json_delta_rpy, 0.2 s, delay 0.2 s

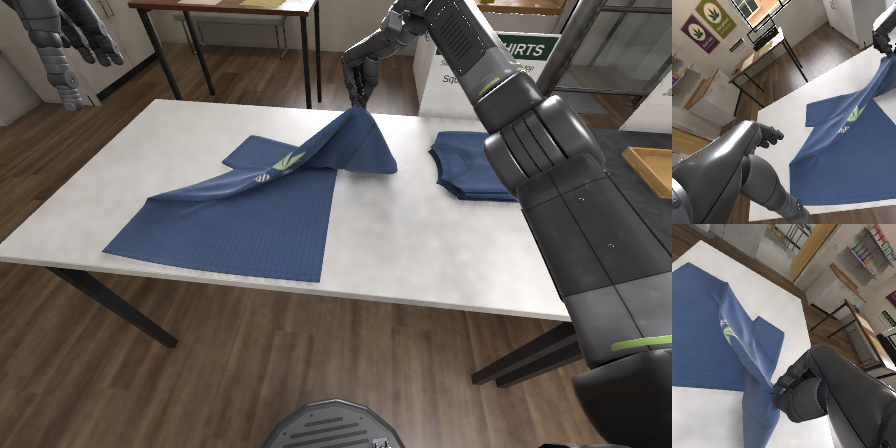R 691 -151 236, 1 0 -100, 63 78 1, 0, tips 14 34 125, 21 50 126, 2 49 127, -12 47 122, -28 49 109. L 499 219 386, 1 0 -100, -100 0 -1, 96, tips 15 12 123, 21 -106 124, 4 -106 125, -13 -107 122, -28 -104 102. Base. Head -9 46. Camera 114 -12 531, 63 -11 -77, -15 -99 1

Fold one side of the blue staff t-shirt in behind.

{"right": {"position": {"x": 0.6, "y": 0.3, "z": 15.2}}, "left": {"position": {"x": 0.9, "y": 0.5, "z": 15.9}}}
